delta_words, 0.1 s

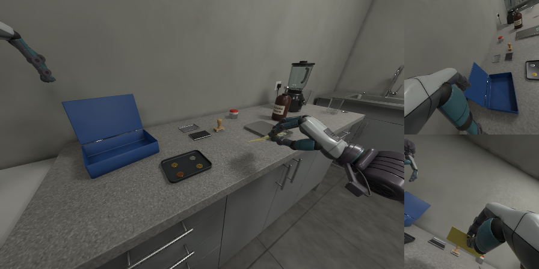R 257 218 419, -53 48 70, -24 -88 41, 0, tips 22 50 153, 30 67 154, 6 66 154. L -483 25 371, 0 100 0, -25 0 -97, 119, tips 21 14 152, 30 -130 154, 6 -130 154. Head 14 27. Camera 1254, 0 45 89, 100 0 0

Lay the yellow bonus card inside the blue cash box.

R left 50 up 13 away 8 tipnear 4 ccw 2t501510498i500493498m500496498 L right 0 tipaway 0
